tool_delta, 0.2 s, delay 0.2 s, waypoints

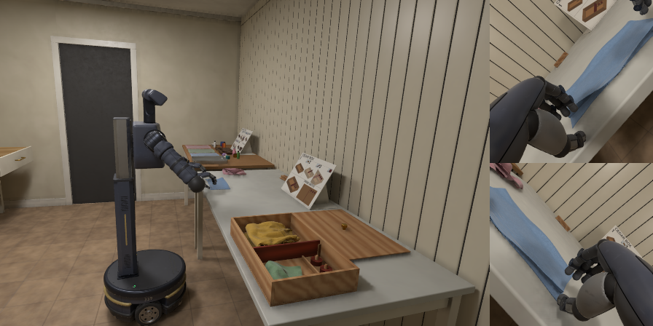R -211 573 1929, 55 82 16, 66 -55 51, 30, tips 15 24 124, 21 69 125, 4 69 125, -12 70 122, -28 71 110. L -314 574 2154, 43 89 12, -90 43 6, 31, tips 15 -24 124, 21 -69 125, 4 -70 125, -13 -70 122, -28 -72 109. Base. Camera 605, 1 21 98, 100 -4 0

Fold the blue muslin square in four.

R497508489509504495501t500499500i500500499m500500500r500500500l500500500 L499498489493502497501t500500500i500500501m500499501r500500500l500500500 B500500500
